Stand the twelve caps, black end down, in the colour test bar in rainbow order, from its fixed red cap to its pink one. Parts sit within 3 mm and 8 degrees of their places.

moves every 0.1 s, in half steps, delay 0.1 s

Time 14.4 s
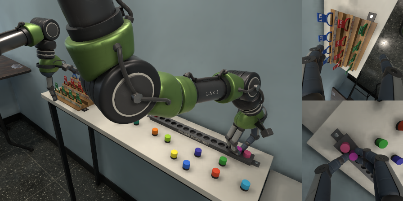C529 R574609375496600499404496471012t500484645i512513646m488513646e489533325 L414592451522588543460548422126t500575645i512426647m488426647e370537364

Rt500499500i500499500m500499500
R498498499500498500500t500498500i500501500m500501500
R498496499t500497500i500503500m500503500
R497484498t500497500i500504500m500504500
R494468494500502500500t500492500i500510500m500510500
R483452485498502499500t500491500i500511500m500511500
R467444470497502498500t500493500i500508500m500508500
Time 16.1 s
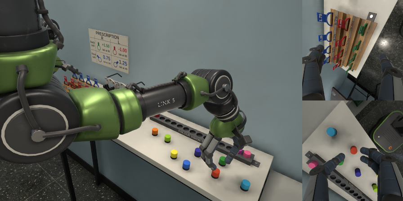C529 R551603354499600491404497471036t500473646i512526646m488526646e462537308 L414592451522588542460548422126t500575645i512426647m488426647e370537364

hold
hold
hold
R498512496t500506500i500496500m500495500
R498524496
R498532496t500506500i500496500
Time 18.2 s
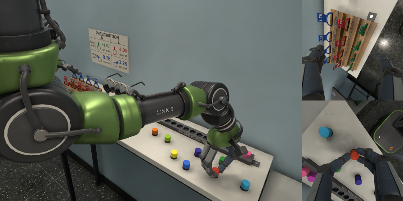C529 R550608354499600491404497472011t500488645i512517646m488516647e462537308 L414592451522588543460548422126t500575645i512426647m488426647e370537364

R469438561500482500500
R454446589499472502500
R443460613501466503500
R436472625501462503500
R432480630502462501500t500511495i500492497m500490496
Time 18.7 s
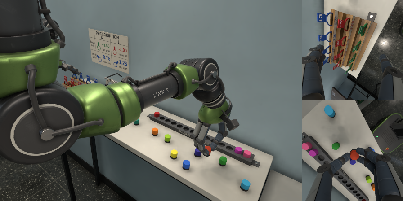C529 R543598369500600490410496457011t500488645i512516646m488516647e464537309 L414592451522588543460548422126t500575645i512426647m488426647e370537364

R431484632502462501500t500512495i500491497m500489496
R431488632502462501500
R431488632502462501500i500490497
R430492631502462501500
R431494629502462501500
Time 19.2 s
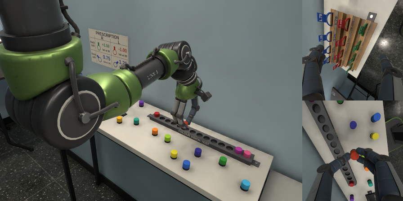C529 R530595396503600491425496434011t500488645i512516646m488516647e470536317 L414592451522588543460548422126t500575645i512426647m488426647e370537364

R434502624502464501500
R439512613503466499500
R451530590503474499500
R463544562501480498500
R479550537
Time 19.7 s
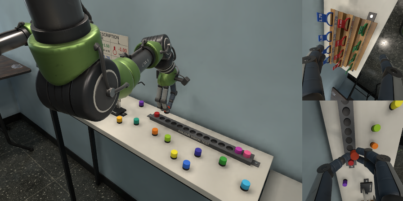C529 R519596417505600492441496420011t500488645i512516646m488516647e473535328 L414592451522588542460548422126t500575645i512426647m488426647e370537364

R490546515
R495532504502498501500t500510496i500492497m500490496
R498516499t500508497i500493497m500491497
hold
hold
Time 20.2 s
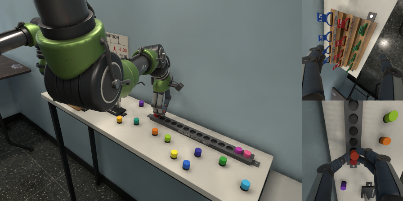C529 R516605422506600492445496417011t500488645i512516646m488516647e474534332 L414592451522588542460548422126t500575645i512426647m488426647e369537364

Rm500492497
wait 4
R501498498
hold
hold
R501504498
R501510498
R501516498
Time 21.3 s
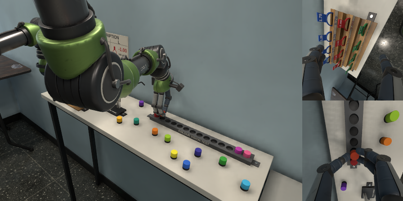C529 R516605422505600492445497417011t500488645i512516646m488516647e474534332 L414592451522588542460548422126t500575645i512426647m488426647e370537364

R499516497
R499514497
R499512497
hold
hold
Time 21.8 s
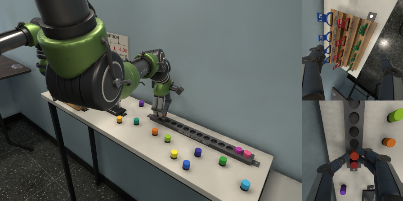C529 R517609422505600492445497417011t500488645i512516646m488516647e474534332 L414592451522588542460548422126t500575645i512426647m488426647e370537364

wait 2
Rt500504499i500497499m500496499
R498500499500498500500t500501500i500499500m500499500
Rt500498500i500501500m500501500
R498496499500496500500t500497500i500503500m500503500
R498480499500500500500t500496500i500504500m500504500
R497458501t500489500i500509500m500508500
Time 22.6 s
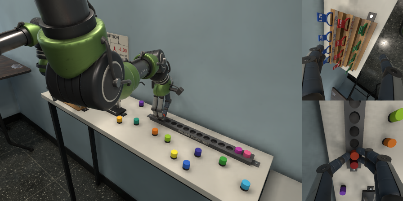C529 R516608422505600492446497416016t500485646i512518646m488518647e474534332 L414592451522588542460548422126t500575645i512426647m488426647e370537364

R485430509499498494500t500490500i500509500m500508500
R468410520496490491500i500504500m500504500
R445398539492482486500
R428394554490476482500
R417400568488474478500i500499500
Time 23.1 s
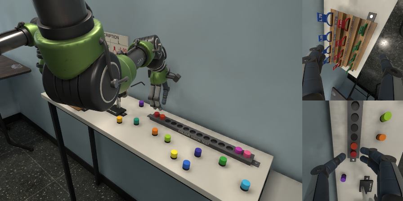C529 R513596425510599491449498414033t500475646i512526646m488525647e473534332 L414592451522588543460548422126t500575645i512426647m488426647e370537364

R411408574489472476500
R413426575489472476500
R417446573491472478500
R422474567491474480500
R429498564493474481500
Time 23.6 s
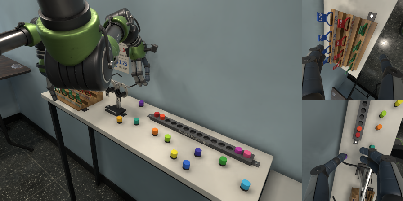C529 R495578441529595487468497405033t500475646i512525646m488525647e468530347 L414592451522588542460548422126t500575645i512426647m488426647e370537364

R439524559495474482500
R453542553495474482500
R472560541496476483500
R489570529497478486500
R504578512499482490500
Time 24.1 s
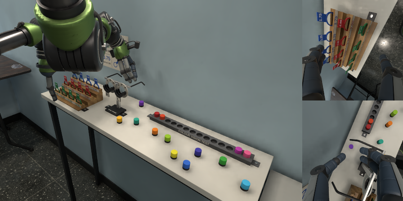C529 R485584453543589489484495401033t500475646i512525646m488525647e463525356 L414592451522588542460548422126t500575645i512426647m488426647e369537364

R517580499501486491500
R527582486503490492500
R534578479
R533566481
R527550484
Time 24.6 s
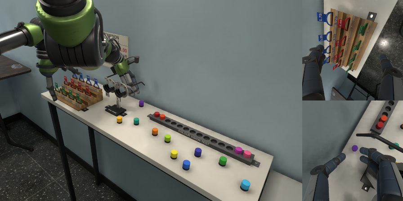C529 R489600452549587492492496400033t500475646i512525646m488525647e464525357 L414592451522588542460548422126t500575645i512426647m488426647e369537364

R516530489
R509514494
hold
hold
hold
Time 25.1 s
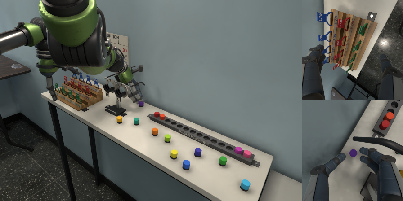C529 R492606451549587493492496400033t500475646i512525646m488525647e465525357 L414592451522588542460548422126t500575645i512426647m488426647e369537364

R505512496501500498500t500505500i500496500m500495500
R508526495t500506500i500495500m500494500
R509532496m500494500
R508528498t500506500i500495500m500494500
R507516500t500506500i500495500m500494500
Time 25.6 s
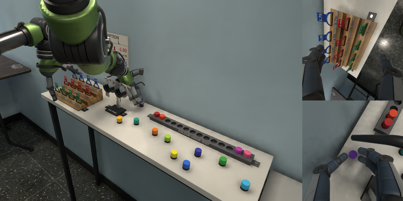C529 R493610451550586493492497400021t500481646i512520646m488518647e465523359 L414592451522588542460548422126t500575645i512426647m488426647e369537364

R504510498m500494499
Rt500506499i500495500m500494499
Rt500502499i500499500m500498499
Rt500504498i500498499m500496499
hold
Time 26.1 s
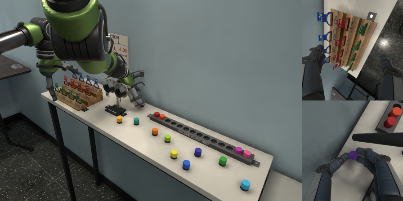C529 R494611451550586493492497400015t500484646i512517647m488515647e466523360 L414592451522588543460548422126t500575645i512426647m488426647e369537364

Rm500497499
R500500500502500501500
hold
hold
R496480500500500500500
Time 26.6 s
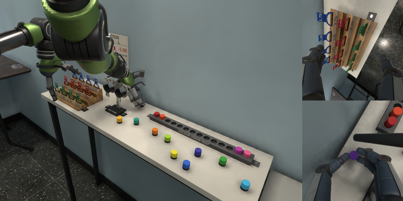C529 R494611451550586494492497400014t500485645i512517646m488516647e466523360 L414592451522588542460548422126t500575645i512426647m488426647e370537364

R490458505
R475426513497504501500
R463404514494510501500
R458390511493518500500
R463386503494524501500
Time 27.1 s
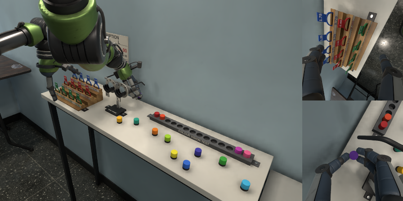C529 R489598454549586490488495401014t500485645i512517646m488516647e464524359 L414592451522588542460548422126t500575645i512426647m488426647e369537364

R479390489496528500500
R497398475496532500500
R516414460497534498500
R530432448498534499500
R544456438498534499500
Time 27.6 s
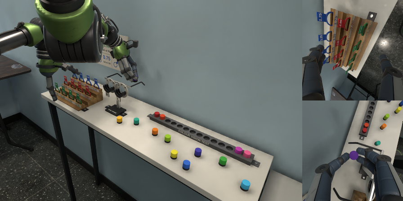C529 R488579449546586478467493406014t500485645i512517646m488516647e463524358 L414592451522588542460548422126t500575645i512426647m488426647e369537364

R556476429500536500500
R572502415498540499500
R582522403501544498500
R589538395501548498500
R591546392501548498500
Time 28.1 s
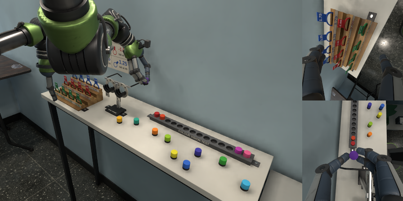C529 R502579432538586466442493419014t500485645i512517646m488516647e468528350 L414592451522588542460548422126t500575645i512426647m488426647e369537364

R591552392501548498500
R592554390501548498500
R590556391501548498500
R590556391502548497500
R589558393502546497500
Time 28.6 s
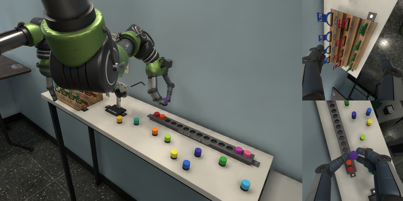C529 R520590410525586456418494442014t500485645i512517646m488516647e473532340 L414592451522588542460548422126t500575645i512426647m488426647e369537364

R588560394502546497500
R580564404502542497500
R569566413502536497500
R550568435501526498500
R533566455501518498500
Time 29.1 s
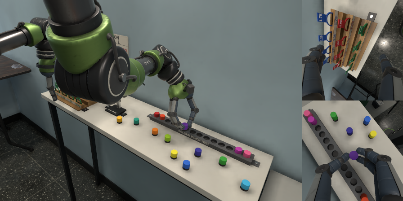C529 R535603391513587452406496467014t500485645i512517646m488516647e477533336 L414592451522588542460548422126t500575645i512426647m488426647e369537364

R518556476t500502500i500497499m500496499
R507542488
R500524496
hold
hold
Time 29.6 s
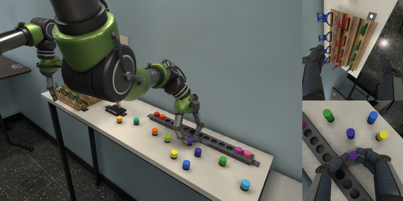C529 R538611388512587451404497471014t500484646i512517646m488515647e479532337 L414592451522588542460548422126t500575645i512426647m488426647e370537364

R498500499
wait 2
Rt500502500i500499500m500499500
Rt500499500i500499500m500499500
Rt500498500i500502500m500502500
Rt500497500i500503500m500503500
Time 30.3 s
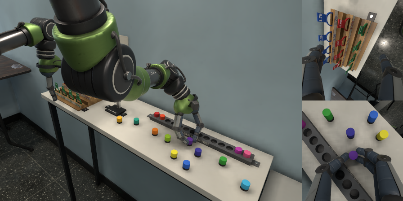C529 R537611388512587452404497471016t500483646i512517646m488515647e479532337 L414592451522588542460548422126t500575645i512426647m488426647e370537364

Rt500496500i500505500m500505500
Rt500492499i500508500m500510500
Rt500491499i500507500m500513500
Rm500513500
Rm500510500
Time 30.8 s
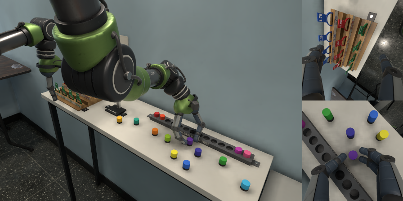C529 R537611388512587452404497471033t500476645i512525646m488526646e479532337 L414592451522588543460548422126t500575645i512426647m488426647e370537364

Rm500503500
R500494500t500496501m500498500
R503482499m500496500
R501466498504500500500t500496501
R502454497508502503500
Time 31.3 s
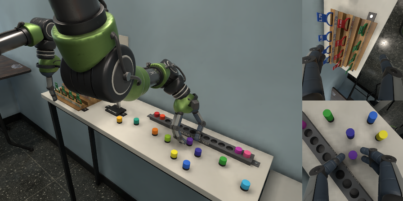C529 R538609388512587452404497471037t500472646i512526646m488527646e479532336 L414592451522588542460548422126t500575645i512426647m488426647e370537364

R500448496518504504500t500499500
R500448493526506507500t500501500
R501452491536508511500
R502460489542510512500
R502470489545510512500
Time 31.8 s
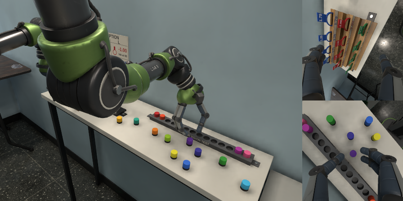C529 R538601388506594466403497474037t500472646i512526646m488526646e476534329 L414592451522588542460548422126t500575645i512426647m488426647e369537364

R502482489545510512500
R501496491541508509500
R503512492537508509500
R500526496528506508500
R500536496
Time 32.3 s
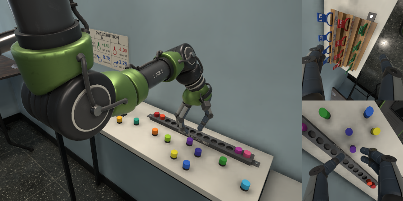C529 R538599387498600494402497479037t500472646i512526646m488526646e471536318 L414592451522588543460548422126t500575645i512426647m488426647e370537364

R499534497
R499522497503500499500
R498510499
hold
hold
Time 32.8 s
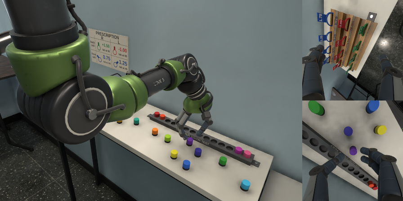C529 R538604387497600499402497480037t500472646i512526646m488526646e470536316 L414592451522588542460548422126t500575645i512426647m488426647e370537364

hold
R499510497t500505499i500496500m500497500
R499522497t500505499m500496500
R499528497t500505500i500495500
R499528497t500504500i500495500m500496500
R500520500t500504500i500496500m500496500
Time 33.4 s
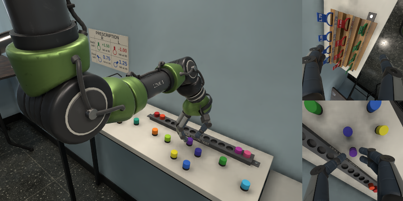C529 R538608387497600499402496480028t500477645i512522646m488523646e471536317 L414592451522588542460548422126t500575645i512426647m488426647e370537364

R500514500t500504500i500496500
Rt500504500i500495500m500496500
Rt500504500m500496500
Rt500504500i500495500
Rt500504500i500495500m500496500
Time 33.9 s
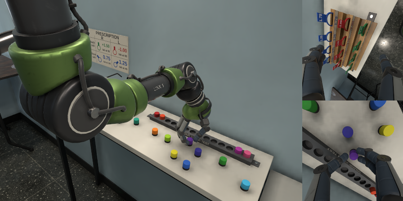C529 R538610387497600499402497480017t500483645i512516646m488518646e471536317 L414592451522588543460548422126t500575645i512426647m488426647e370537364

Rt500504500i500495500m500496500
Rt500499500i500501500
Rt500490500i500511500m500509501
Rt500486499i500515499m500513500
Ri500512500m500514500
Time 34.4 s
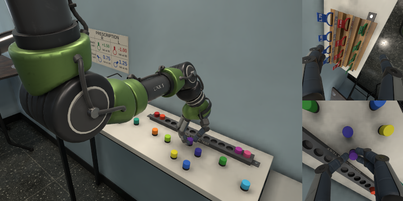C529 R538610387497600499402497480017t500482646i512516647m488516647e471536317 L414592451522588542460548422126t500575645i512426647m488426647e370537364

Rt500495500i500505500m500506500
Rt500500501m500501500
Rt500501501i500499500
R499490497
R499472497m500499500
R499454497500504500500
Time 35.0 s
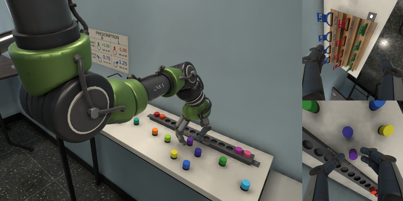C529 R538609387497600499402497480037t500473646i512526647m488527647e471536317 L414592451522588542460548422126t500575645i512426647m488426647e370537364

R498442499500508500500
R498452499500514500500
R499476497500516500500
R499502497
R499516497
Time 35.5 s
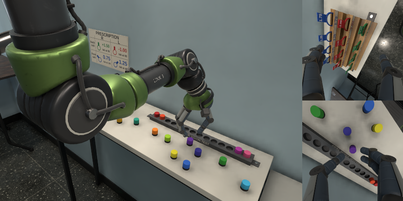C529 R538602387497600500401497488036t500473646i512526647m488526647e471536317 L414592451522588543460548422126t500575645i512426647m488426647e370537364

R498518499
hold
hold
hold
hold
R500512500t500506500i500494500m500495500
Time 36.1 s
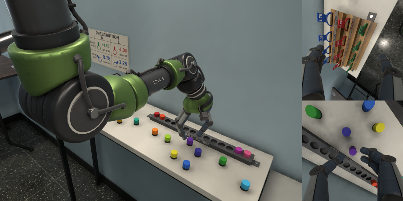C529 R538604387497600500401497489036t500473646i512526647m488526647e471536317 L414592451522588543460548422126t500575645i512426647m488426647e370537364

R502524501
R502530501t500506500m500495500
R503528499t500506500i500494500m500495500
R501520498t500506500i500494500m500495500
R501514498t500506500m500495500
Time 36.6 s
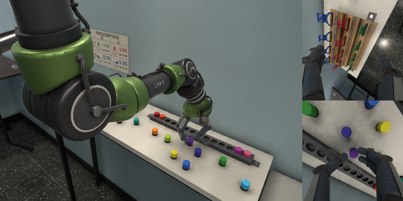C529 R539609387497600500401497489022t500480646i512519647m488520647e472536318 L414592451522588542460548422126t500575645i512426647m488426647e370537364

Rt500506500i500494500m500495500
R498502499t500506500i500494500m500495500
Rt500501500i500497500m500499500
Rt500505497i500496498m500496498
Rt500510495i500493497m500493497
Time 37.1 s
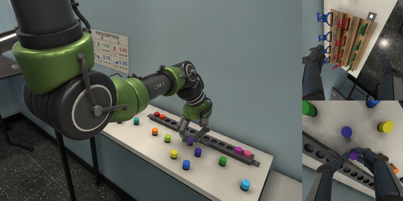C529 R539610387497600500401497489013t500485646i512514647m488516647e472536318 L414592451522588543460548422126t500575645i512426647m488426647e370537364

Rt500513494i500492496m500491496
R499492497t500511495m500492497
R499478497t500511496i500491497m500491497
R512458496500498500500i500491497
R531442491500494500500
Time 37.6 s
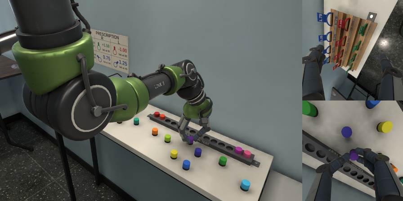C529 R539608387497600500401497488011t500487645i512514647m488515646e472536318 L414592451522588543460548422126t500575645i512426647m488426647e370537364

R563434483500490500500
R594440474500484500500i500490496
R617456467500482500500t500511495m500490496
R626474466500480500500t500512495
R613498470500482500500
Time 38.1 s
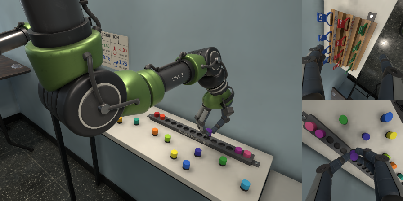C529 R557597383496600499402496478011t500487645i512514647m488515646e478535321 L414592451522588542460548422126t500575645i512426647m488426647e370537364

R590520474501486498500
R561534482501490498500
R532540490
R513534494
R501522498
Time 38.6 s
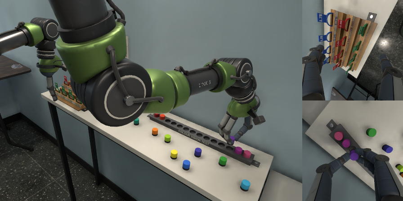C529 R570603379496600499404496472011t500487645i512514647m488515646e485534325 L414592451522588543460548422126t500575645i512426647m488426647e369537364

hold
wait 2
R498498499
hold
R498502499
R498508499
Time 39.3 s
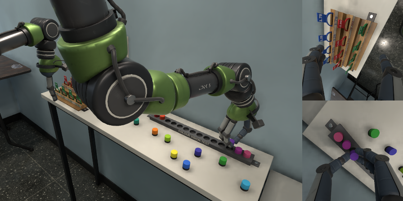C529 R570605379496600500404497472011t500487645i512514647m488515646e486534325 L414592451522588543460548422126t500575645i512426647m488426647e370537364

R497514498
R499516497
R499516497
R499514497
hold
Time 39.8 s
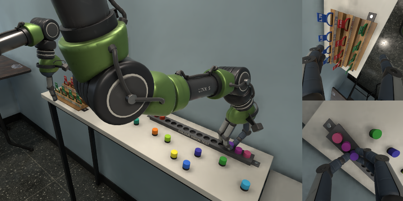C529 R570608379496600500404496472011t500487645i512514647m488515646e486534325 L414592451522588543460548422126t500575645i512426647m488426647e370537364

R498504499
hold
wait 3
R498498499500498500500t500508497i500492497m500492498
Rt500503499i500497499m500497499
R498498499500496500500t500499500i500501500m500501500
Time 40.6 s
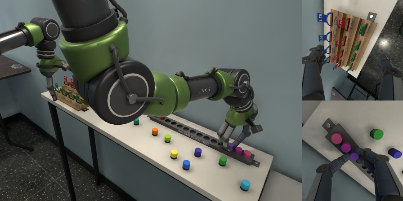C529 R570609379497600499404497471011t500487645i512514647m488516646e486533325 L414592451522588543460548422126t500575645i512426647m488426647e370537364

R498496499t500498500i500502500m500502500
R497484498500500500500t500497500i500503500m500503500
R495468497t500496500i500504500m500504500
R482454496500500500500t500489500i500511500m500511500
R462446493500496500500i500509500m500508500
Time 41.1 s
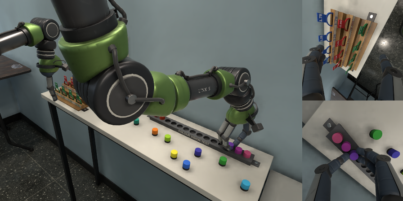C529 R569606379497600499404497471019t500482645i512518647m488519647e485534324 L414592451522588543460548422126t500575645i512426647m488426647e370537364

R430446487500488500500t500492500m500505500
R405452483500482500500
R391468479500480500500
R389486477500480500500
R406510481500484500500
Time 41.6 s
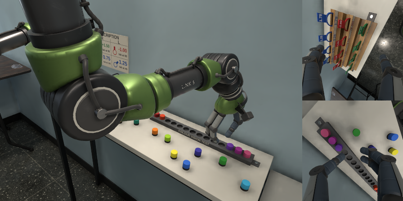C529 R554597377497600499408497462036t500473645i512526647m488526647e471537315 L414592451522588543460548422126t500575645i512426647m488426647e370537364

R429530486499486502500
R458540492
R479540496
R492528497
hold
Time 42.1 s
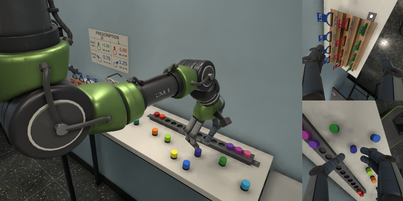C529 R543602375497600498411496455036t500473645i512526647m488526647e465537310 L414592451522588543460548422126t500575645i512426647m488426647e370537364

hold
hold
hold
hold
R501510498501500498500t500505500i500495500m500495500
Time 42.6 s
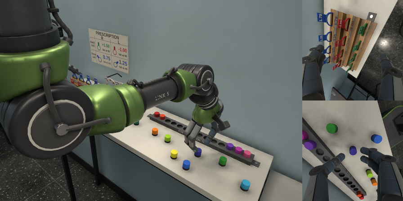C529 R542604374496600498411496455036t500473645i512526647m488526647e465537310 L414592451522588543460548422126t500575645i512426647m488426647e370537364

R501522498
R501530498i500495500m500495500
R498528499t500505500i500495500m500495500
R498520499t500504500i500495500m500495500
R498514499t500504500i500495500m500495500
